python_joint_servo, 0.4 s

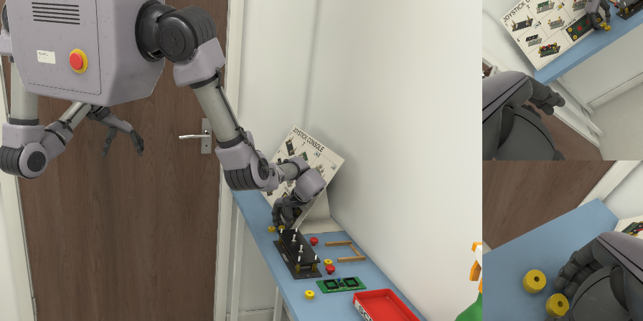R joints 12 20 67 55 -65 -71, 473 -347 817, 0 0 -100, 61 79 0, 32, tips 15 23 124, 23 70 125, 5 70 126, -11 41 65, -27 38 58. L joints -17 -2 139 25 -94 -39, 320 190 1019, 0 0 -100, -70 72 0, 96, tips 15 12 123, 26 -105 124, 5 -106 125, -16 -106 122, -40 -102 103. Torso joints 615. Base. Camera -721 -684 1484, 87 37 -34, 41 -91 6
right.servo_j([0.213, 0.343, 1.169, 0.953, -1.128, -1.238])
right.gripper.move(0.032)
right.move_thumb(0.015, 0.023, 0.124)
right.move_index(0.023, 0.070, 0.125)
right.move_middle(0.005, 0.070, 0.126)
right.move_ring(-0.011, 0.041, 0.065)
right.move_little(-0.027, 0.038, 0.058)
left.servo_j([-0.303, -0.028, 2.430, 0.431, -1.645, -0.674])
left.gripper.move(0.096)
left.move_thumb(0.015, 0.012, 0.123)
left.move_index(0.026, -0.105, 0.124)
left.move_middle(0.005, -0.106, 0.125)
left.move_ring(-0.016, -0.106, 0.122)
left.move_little(-0.040, -0.102, 0.103)
torso.move(0.615)
base.move(0.000, 0.000, 0.000)

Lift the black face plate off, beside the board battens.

right.servo_j([0.197, 0.352, 1.219, 0.949, -1.148, -1.205])
right.gripper.move(0.043)
right.move_thumb(0.015, 0.016, 0.124)
right.move_index(0.024, 0.077, 0.125)
right.move_middle(0.005, 0.077, 0.126)
right.move_ring(-0.011, 0.040, 0.066)
right.move_little(-0.027, 0.038, 0.059)
